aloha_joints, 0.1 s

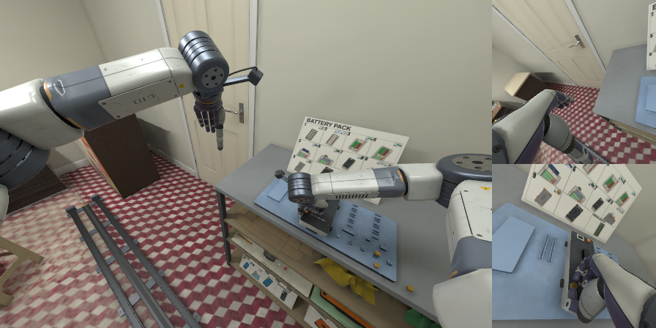R joints 96 57 -115 119 56 -97 135, 476 -334 42, 0 1 -100, 34 -94 -1, 8, tips 18 31 106, 19 63 108, 6 45 64, -10 43 57, -22 41 52. L joints 112 11 -84 82 -105 91 -110, 589 -39 341, 0 0 -100, -100 0 0, 96, tips 15 12 123, 21 -106 124, 4 -106 125, -13 -107 122, -28 -104 102. Torso joints 682. Base. Camera 135 -20 560, 79 -18 -58, -23 -97 0
[1.948, 0.190, -1.461, 1.429, -1.840, 1.589, -1.919, 1.00, 0.015, 0.012, 0.123, 0.021, -0.106, 0.124, 0.004, -0.106, 0.125, -0.013, -0.107, 0.122, -0.028, -0.104, 0.102, 1.667, 1.003, -1.999, 2.080, 0.984, -1.685, 2.358, 0.08, 0.018, 0.031, 0.106, 0.019, 0.063, 0.108, 0.006, 0.045, 0.064, -0.010, 0.043, 0.057, -0.022, 0.041, 0.052, 0.682, 0.000, 0.000, 0.000]

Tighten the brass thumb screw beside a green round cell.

[1.949, 0.189, -1.461, 1.429, -1.840, 1.590, -1.919, 1.00, 0.015, 0.012, 0.123, 0.021, -0.106, 0.124, 0.004, -0.106, 0.125, -0.013, -0.107, 0.122, -0.028, -0.104, 0.102, 1.695, 1.173, -2.049, 2.198, 0.754, -1.414, 1.915, 0.08, 0.018, 0.030, 0.105, 0.019, 0.063, 0.108, 0.006, 0.043, 0.071, -0.010, 0.041, 0.063, -0.021, 0.039, 0.058, 0.682, 0.000, 0.000, 0.000]
